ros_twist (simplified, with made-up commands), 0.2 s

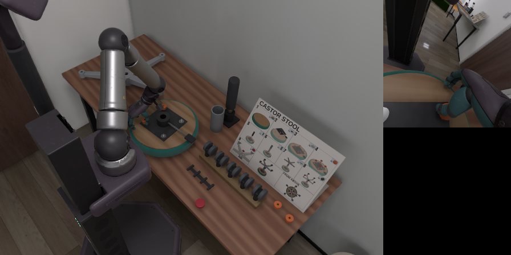R 308 246 89, 0 0 -100, -95 32 -1, 49, tips 19 12 125, 24 76 125, 6 76 125, -10 41 66, -22 39 60. Base. Camera -192 -673 1307, 43 47 -77, 74 -67 1

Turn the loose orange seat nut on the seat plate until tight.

twist: {linear: {x: 0.000, y: 0.080, z: 0.004}, angular: {x: 0.00, y: 0.00, z: 0.00}}
gripper: {position: 0.041}
thumb: {thumb_x: -0.003, thumb_y: 0.010, thumb_z: -0.002}
index: {index_x: 0.000, index_y: 0.000, index_z: 0.000}
middle: {middle_x: 0.000, middle_y: 0.000, middle_z: 0.000}
ring: {ring_x: 0.000, ring_y: 0.000, ring_z: 0.000}
little: {little_x: 0.000, little_y: 0.000, little_z: 0.000}
cmd_vel: {linear: {x: 0.000, y: 0.000}, angular: {z: 0.00}}
